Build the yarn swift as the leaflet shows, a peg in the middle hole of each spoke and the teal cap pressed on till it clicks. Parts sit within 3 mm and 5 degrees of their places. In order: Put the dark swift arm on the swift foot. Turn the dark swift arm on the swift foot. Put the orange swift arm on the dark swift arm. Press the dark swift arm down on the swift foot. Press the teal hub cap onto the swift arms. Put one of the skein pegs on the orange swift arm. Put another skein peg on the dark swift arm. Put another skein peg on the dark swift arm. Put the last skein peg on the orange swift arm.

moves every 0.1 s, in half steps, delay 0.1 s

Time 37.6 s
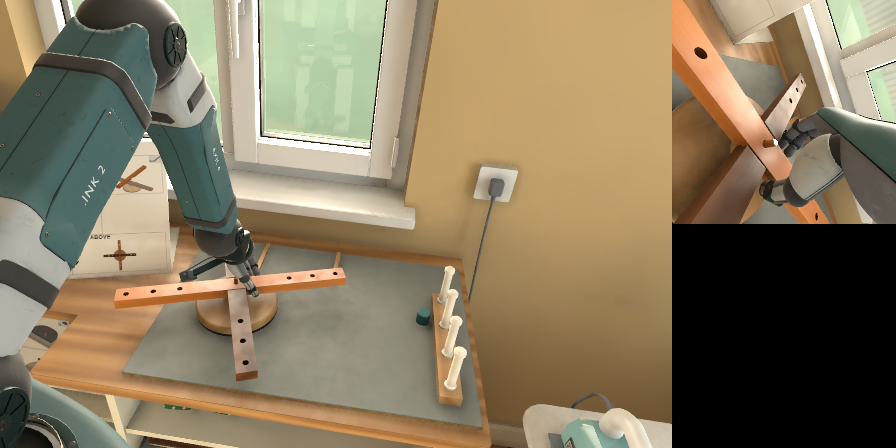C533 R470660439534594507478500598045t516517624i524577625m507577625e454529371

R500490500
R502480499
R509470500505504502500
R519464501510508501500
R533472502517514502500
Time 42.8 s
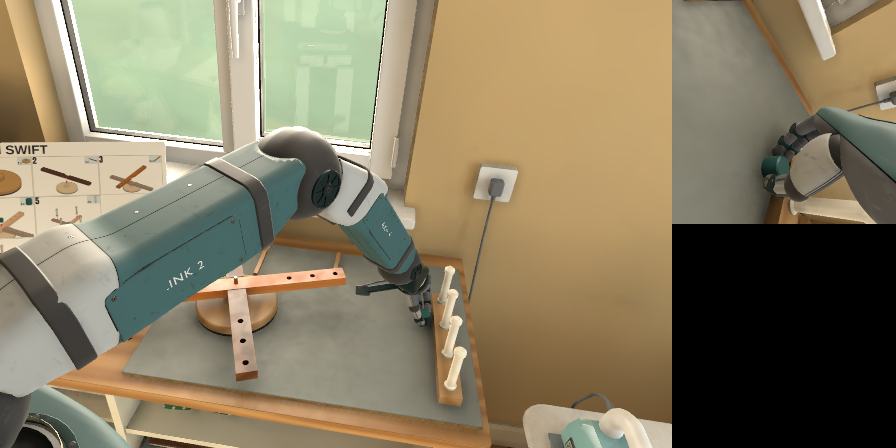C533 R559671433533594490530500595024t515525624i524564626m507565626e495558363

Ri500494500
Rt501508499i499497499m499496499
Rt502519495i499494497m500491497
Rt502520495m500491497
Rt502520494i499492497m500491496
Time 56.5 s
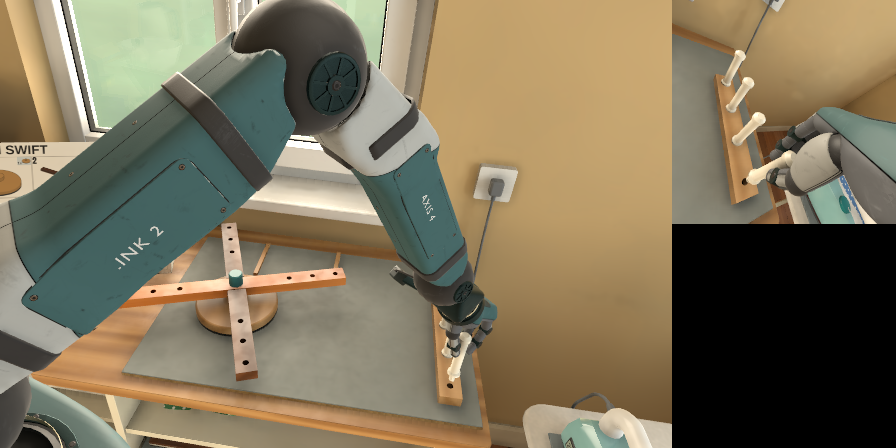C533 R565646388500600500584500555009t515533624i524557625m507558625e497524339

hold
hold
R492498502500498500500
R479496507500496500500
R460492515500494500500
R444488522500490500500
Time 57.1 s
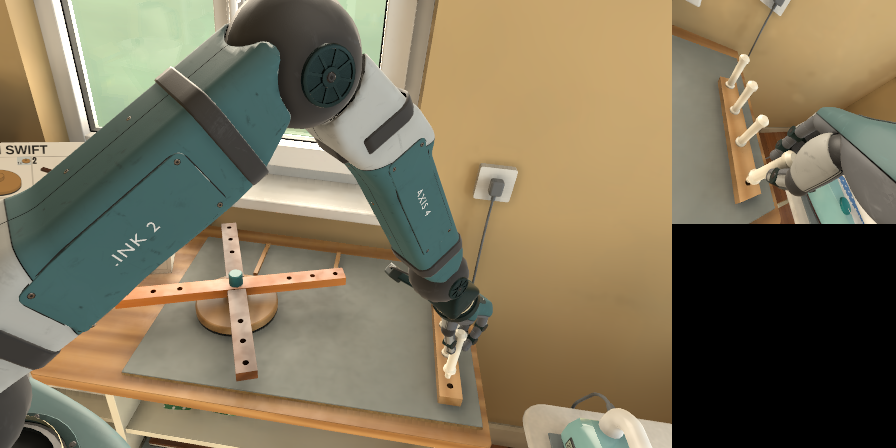C533 R562645389500600500583500556009t515533624i524557625m507558625e496523339

R424482528500486500500
R407480531500484500500
R397478530500482500500
R394478527500482500500
R392480528499480503500
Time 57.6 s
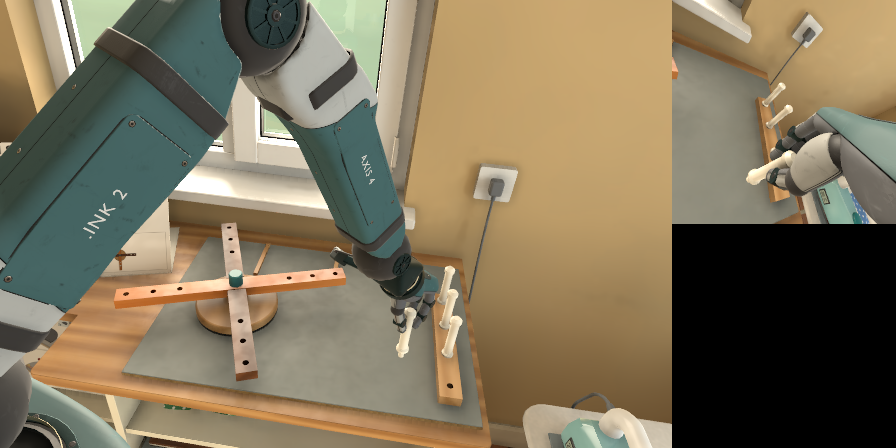C533 R539640396501600500574499567009t515533624i524557625m507558625e485515341

R393484530499480503500
R392486532500478500500
R390488536500476500500
R392492540499476503500t501505499i500498499m499497499
R393498541499476503500
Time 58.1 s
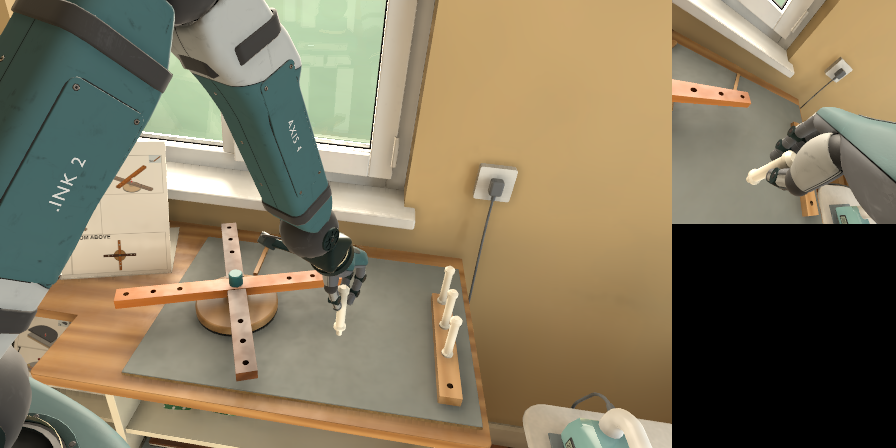C533 R511636403501600500559499581009t515533624i524557625m507558625e472507343

R392500540501476502500
R390500536500474500500
R387500531500474500500
R388500528501474502500
R386500525501474502500
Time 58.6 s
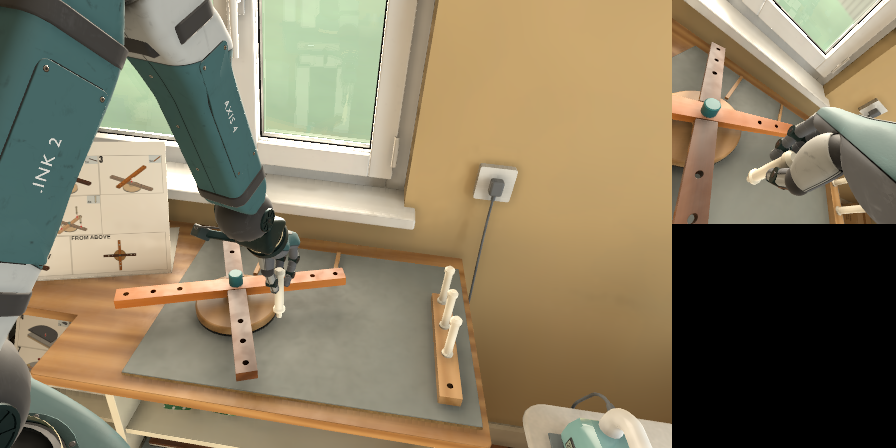C533 R483636412501600500538499592009t516533624i524557625m506557625e460505346

R386500525500472500500
R385500527500472500500
R387500531501474502500
R387500535499474503500
R388500537498474501500
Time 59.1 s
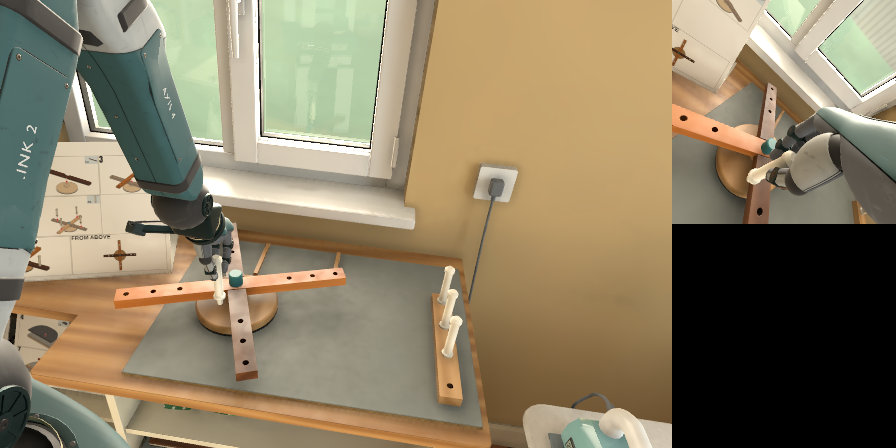C533 R455636418501600501515499599009t516533624i524557625m506557625e448505349

R390500536500474500500
R392500532501476502500
R405500527501480502500
R422500520501484502500
R445500512500488500500
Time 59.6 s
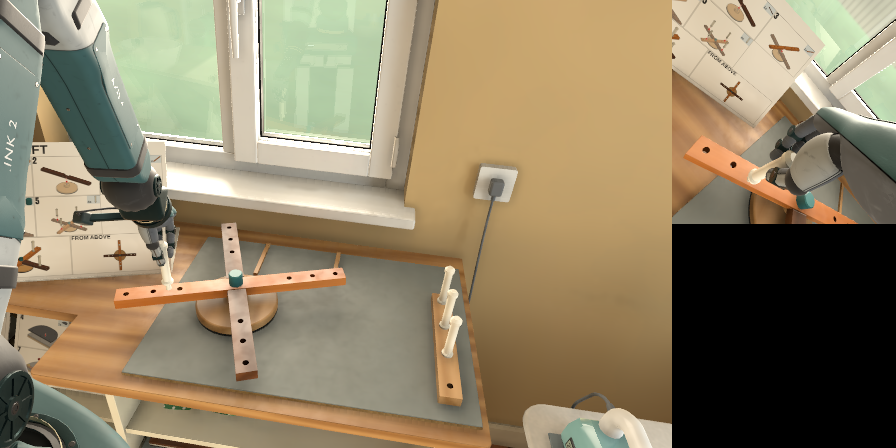C533 R429636427501600500493500600009t516533624i524557625m506557625e437507353

R464500506500492500500
R482500501
R494500501501500502500
R498500501
hold
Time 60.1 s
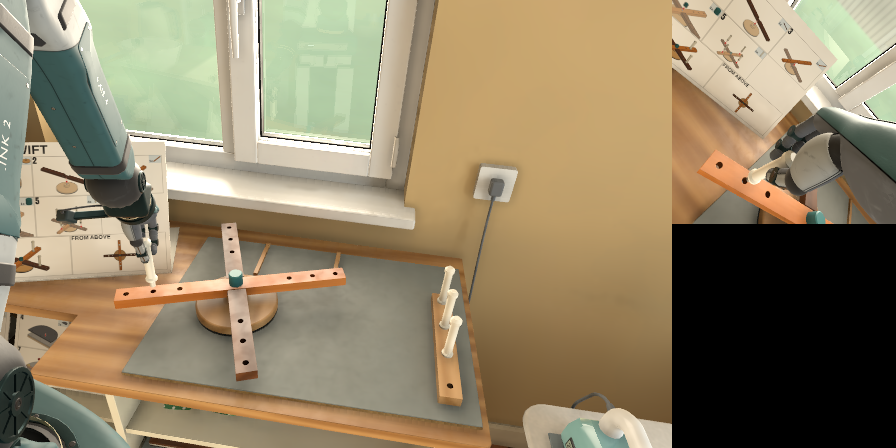C533 R423636428501600500489500599009t516533624i524557625m506557625e434508354

hold
R499504498
R499508498500498500500
R499514498
R500518500
R500516500
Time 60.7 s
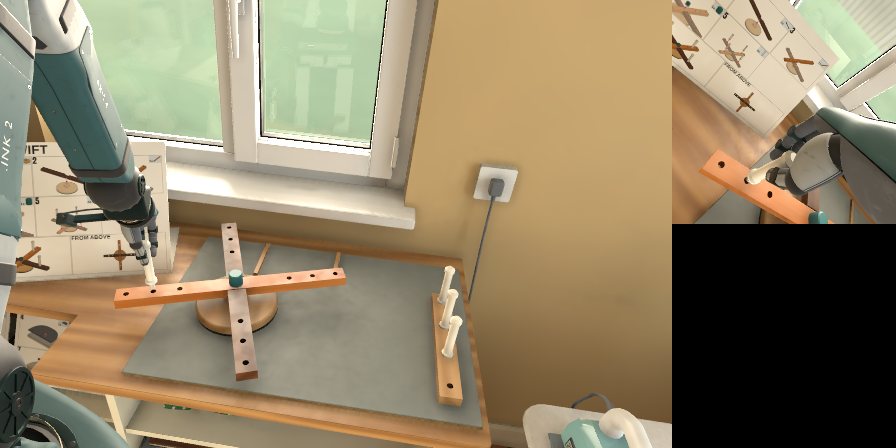C533 R422638428501600501488500599009t516533624i524557625m506557625e433509355

R500512500
hold
R500502500500500500500
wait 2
R502502499
R501504497
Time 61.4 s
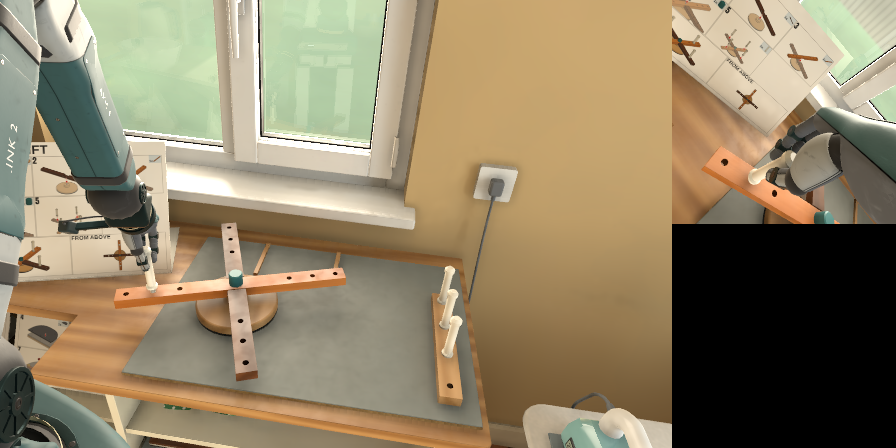C533 R422641428501600501488500599009t516533624i524557625m506557625e433511357

R501510497
R501512497
R501512497
R501508497t499504499i499498500
Rt500501500i500499500m500499500
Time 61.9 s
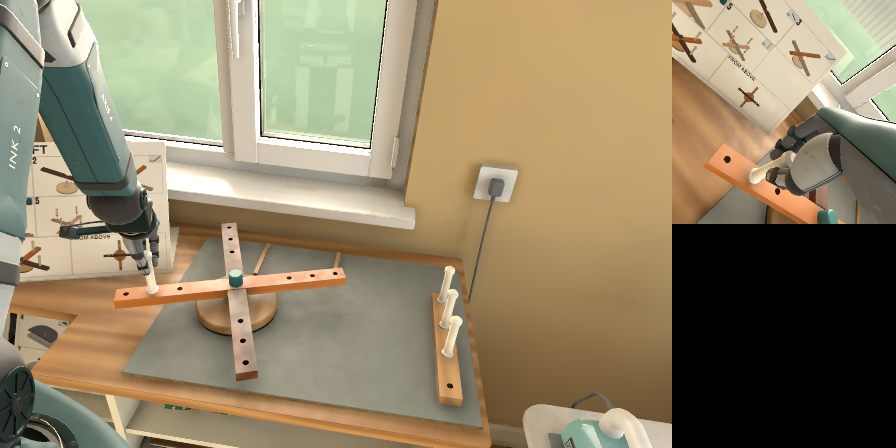C533 R422643427501600501488500599009t516533624i524557625m506557625e433512359

Rt500499500i500501500m500501500
Rt500497500i500503500m500503500
Rt500495500i500506500m500505500
Rt500489500i500512500m500513500
Rt500493500m500511500
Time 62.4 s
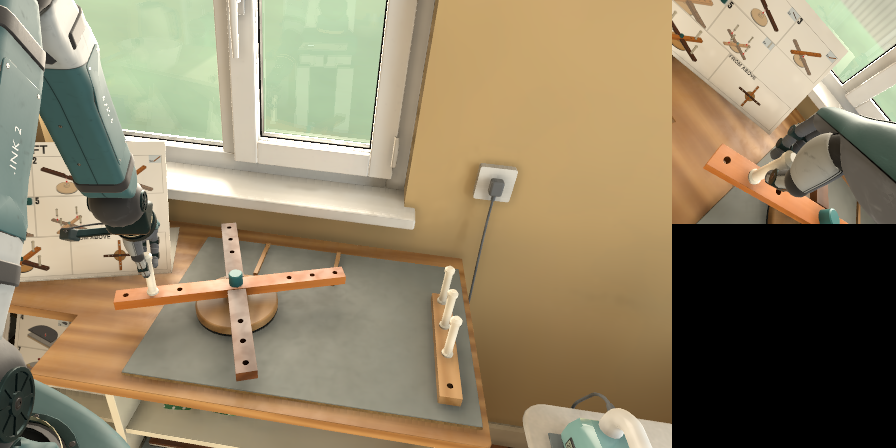C533 R422643427501600501488500599015t515530624i524560625m506560625e433512359

Rm500507500
hold
hold
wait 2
R507494501500502500500
R517486502500504500500
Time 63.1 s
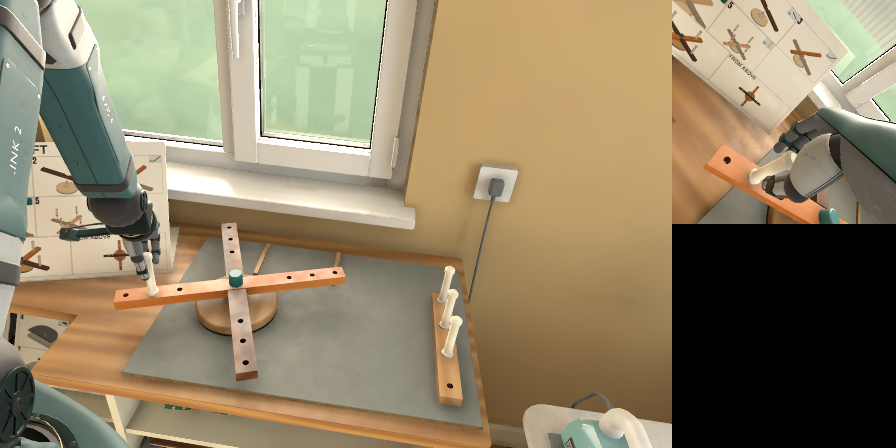C533 R422643427501600501488500599032t515523624i524570625m506570626e433512359

R533476502502508499500
R549470502504510500500
R570474502513516499500
R584484499522520502500
R591492495527520499500
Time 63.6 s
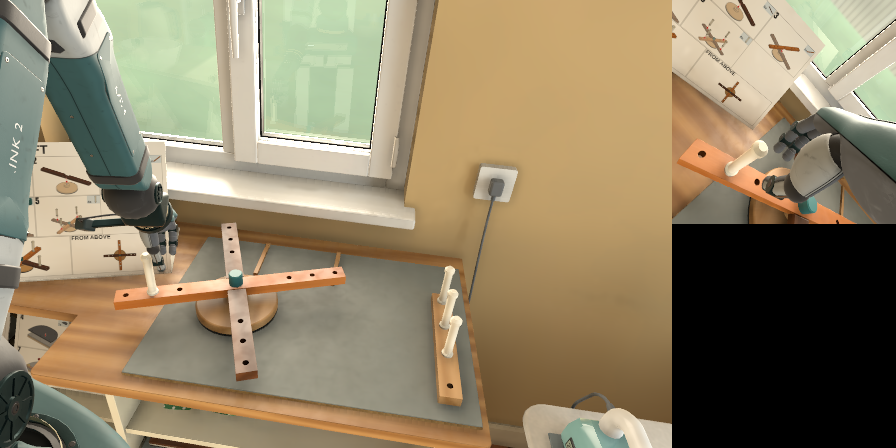C533 R433638428501600505497495600032t515523624i524570625m506570626e438509355

R594498491529520498500
R597500489529522498500
R603500488528524496500
R607500486525524495500
R610502487519524494500
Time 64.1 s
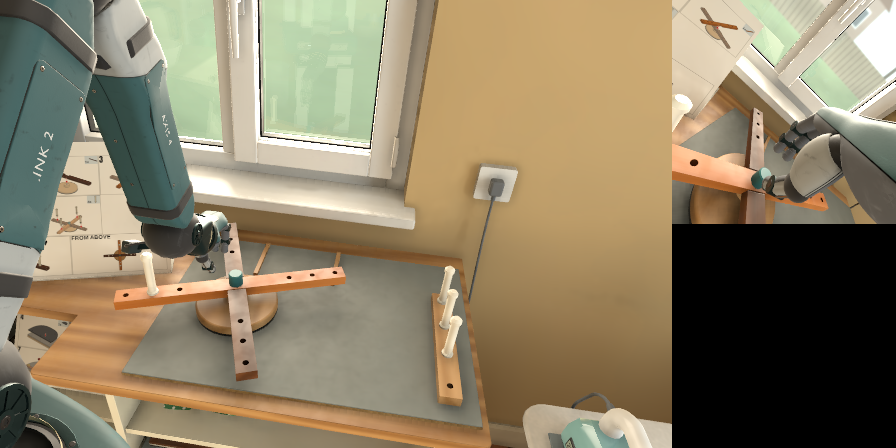C533 R458636427506595529516470594032t515523624i524570625m506570626e449511357

R610502487513524495500
R610500487510524497500
R611500486505524497500
R612500483502524499500
R610500480502524499500
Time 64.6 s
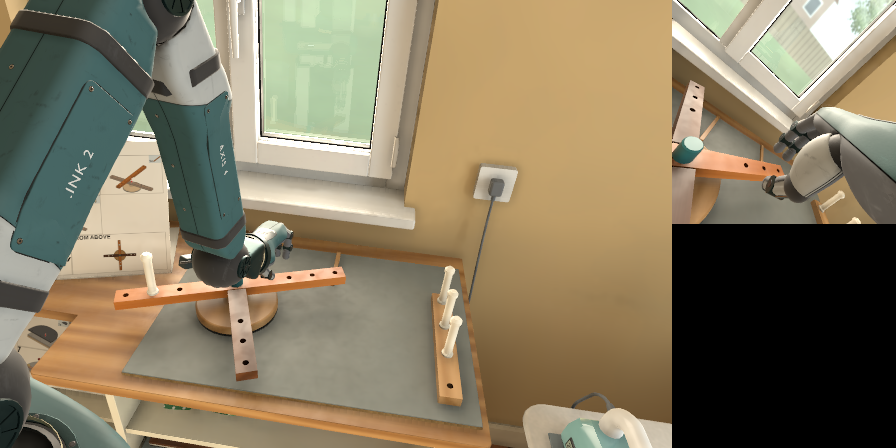C533 R486636424516591538535458584032t515523624i524570625m506570626e463515357

R609500474501522497500
R608500472499522498500
R608500472500522500500
R607500470502522499500
R606500468501520497500
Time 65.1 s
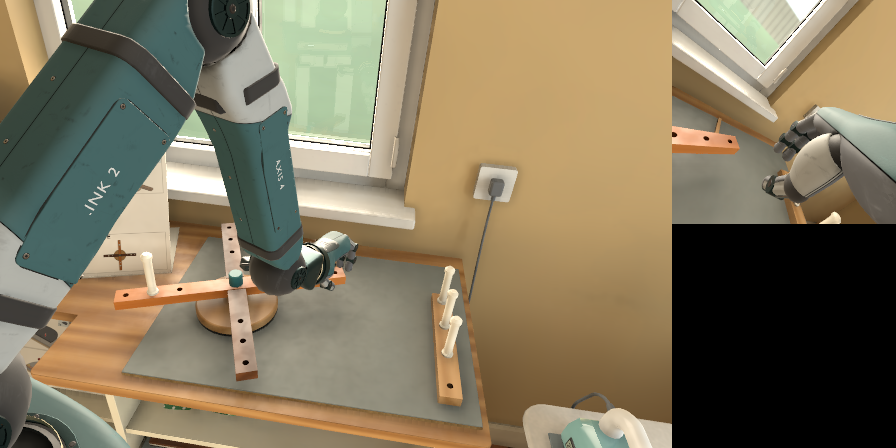C533 R515636418524591535551458575032t515523624i524570625m506570626e475517353

R606500468499520498500
R608498468502520499500
R606500464502520499500
R605502462500518500500
R602504466494518506500
